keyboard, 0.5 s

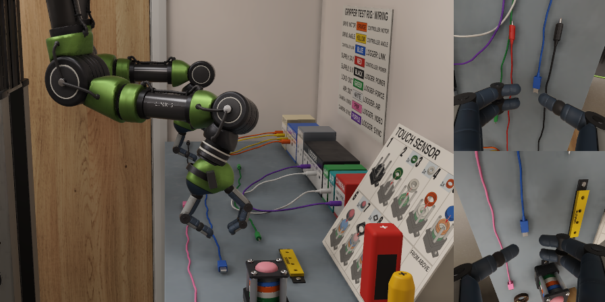R -4 454 1194, 21 98 -7, 97 -19 14, 28, tips 0 -23 129, 12 22 131, -12 22 131. L -62 454 1785, 31 95 -1, -94 31 -10, 25, tips 0 21 129, 12 -20 131, -12 -20 131. Base. Camera 527, 0 23 97, 100 -1 0

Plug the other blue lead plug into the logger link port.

R> d1 f55 w8 i4 e1 j10 z4 L> d8 f54 s3 j15 x1
